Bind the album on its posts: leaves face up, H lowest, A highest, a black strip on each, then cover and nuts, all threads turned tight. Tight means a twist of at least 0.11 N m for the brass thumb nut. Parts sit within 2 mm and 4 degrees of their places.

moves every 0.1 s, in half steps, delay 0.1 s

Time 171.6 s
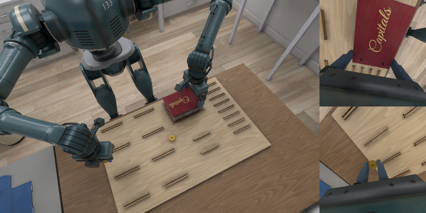C560 R438652287500600500600500503024e368593311 L524660354500600500460500591106e551578420

L503504502
L500508500
L500512500
hold
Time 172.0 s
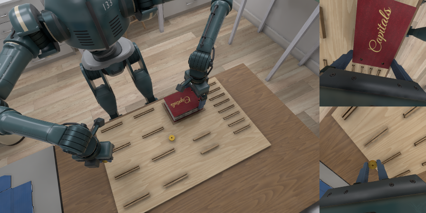C560 R438652287500600500600500503024e368593311 L524662355500600500460500592106e551578420

hold
L498500499
hold
hold
hold
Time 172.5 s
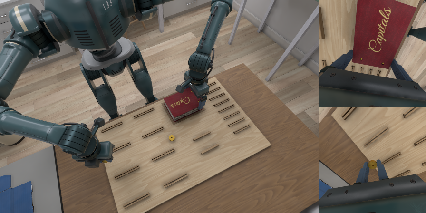C560 R438652287500600500600500503024e368593311 L524663354500600500460500591106e551579419

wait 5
L500502500
L500506500
L500510500
L500510500
hold
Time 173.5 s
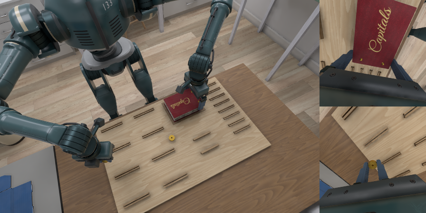C560 R438652287500600500600500503024e368593311 L524664355500600500460500591106e551579419

hold
hold
L500500500500500500510
hold
hold
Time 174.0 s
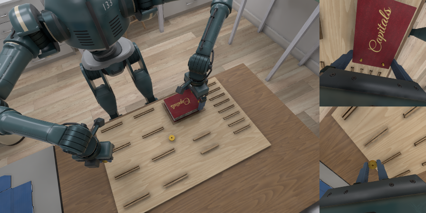C560 R438652287500600500600500503024e368593311 L524664355500600500460500591107e551579419

hold
L500494500
L500482500
L500460500
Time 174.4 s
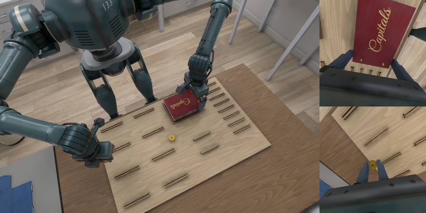C560 R438652287500600500600500503024e368593311 L524664355500600500460500591110e551579419

L502436501e499474516
L516428501e498470521
L540440501
L558462504
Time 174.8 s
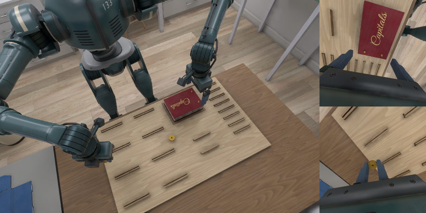C560 R438652287500600500600500503024e368593311 L526651355500600500460500591110e551575422

L565480504
L551490503
L526496501
hold
